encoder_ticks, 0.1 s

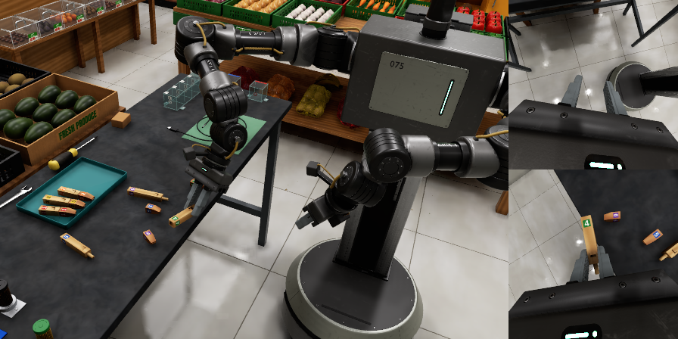R joints 100 59 -115 116 -62 -36 -19, 554 -427 89, 53 -19 -83, -32 -95 1, 17. L joints 91 -6 -90 65 -66 23 -131, 513 -143 141, -24 -47 -85, -89 45 0, 40. Torso joints 698. Camera 1297 1 843, -76 -28 -59, -39 92 7
3180,2715,741,3363,1337,1644,1830,17,3082,1985,1019,2785,1293,2314,552,40,698

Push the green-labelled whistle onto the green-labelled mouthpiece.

3158,2763,774,3457,1457,1684,1545,0,3087,1968,994,2756,1290,2339,514,40,698
